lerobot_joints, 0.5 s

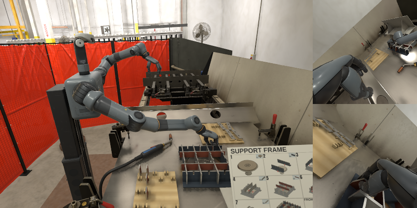R joints 52 26 -53 44 25 -41 54, 787 -243 72, 11 -3 -99, 98 -19 11, 0, tips 24 42 122, 25 60 126, 6 44 74, -13 40 66. L joints 74 101 -44 126 103 -69 28, 514 241 485, 0 -1 -100, -92 39 0, 45, tips 17 -16 123, 26 -78 125, 6 -77 125, -15 -78 121. Torso joints 868. Base. Camera 315 -1128 714, 14 93 -34, 98 -17 -5
{"right_j1.pos": 52.1, "right_j2.pos": 26.2, "right_j3.pos": -52.8, "right_j4.pos": 43.7, "right_j5.pos": 24.7, "right_j6.pos": -41.4, "right_j7.pos": 53.6, "right_grip.pos": 0, "right_thumb_x.pos": 23.6, "right_thumb_y.pos": 41.7, "right_thumb_z.pos": 121.5, "right_index_x.pos": 24.6, "right_index_y.pos": 60.0, "right_index_z.pos": 125.6, "right_middle_x.pos": 5.6, "right_middle_y.pos": 43.8, "right_middle_z.pos": 74.2, "right_ring_x.pos": -13.1, "right_ring_y.pos": 40.3, "right_ring_z.pos": 66.4, "left_j1.pos": 74.0, "left_j2.pos": 100.7, "left_j3.pos": -44.3, "left_j4.pos": 125.7, "left_j5.pos": 102.7, "left_j6.pos": -68.8, "left_j7.pos": 28.0, "left_grip.pos": 47, "left_thumb_x.pos": 17.2, "left_thumb_y.pos": -16.2, "left_thumb_z.pos": 123.2, "left_index_x.pos": 26.4, "left_index_y.pos": -77.8, "left_index_z.pos": 124.6, "left_middle_x.pos": 5.6, "left_middle_y.pos": -77.3, "left_middle_z.pos": 124.8, "left_ring_x.pos": -15.4, "left_ring_y.pos": -78.1, "left_ring_z.pos": 120.6, "t1.pos": 867.6, "forward.pos": 0.0, "left.pos": 0.0, "turn_left.pos": 0.0}

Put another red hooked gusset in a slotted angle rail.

{"right_j1.pos": 51.9, "right_j2.pos": 26.3, "right_j3.pos": -52.8, "right_j4.pos": 44.1, "right_j5.pos": 24.5, "right_j6.pos": -41.5, "right_j7.pos": 53.7, "right_grip.pos": 5, "right_thumb_x.pos": 24.6, "right_thumb_y.pos": 31.8, "right_thumb_z.pos": 123.7, "right_index_x.pos": 24.8, "right_index_y.pos": 63.2, "right_index_z.pos": 125.6, "right_middle_x.pos": 5.6, "right_middle_y.pos": 44.0, "right_middle_z.pos": 74.6, "right_ring_x.pos": -13.3, "right_ring_y.pos": 40.3, "right_ring_z.pos": 66.5, "left_j1.pos": 74.0, "left_j2.pos": 100.8, "left_j3.pos": -44.3, "left_j4.pos": 125.8, "left_j5.pos": 102.8, "left_j6.pos": -68.7, "left_j7.pos": 28.0, "left_grip.pos": 47, "left_thumb_x.pos": 17.1, "left_thumb_y.pos": -16.3, "left_thumb_z.pos": 123.2, "left_index_x.pos": 26.6, "left_index_y.pos": -78.5, "left_index_z.pos": 124.6, "left_middle_x.pos": 5.6, "left_middle_y.pos": -77.5, "left_middle_z.pos": 124.8, "left_ring_x.pos": -15.4, "left_ring_y.pos": -78.1, "left_ring_z.pos": 120.4, "t1.pos": 867.6, "forward.pos": 0.0, "left.pos": 0.0, "turn_left.pos": 0.0}
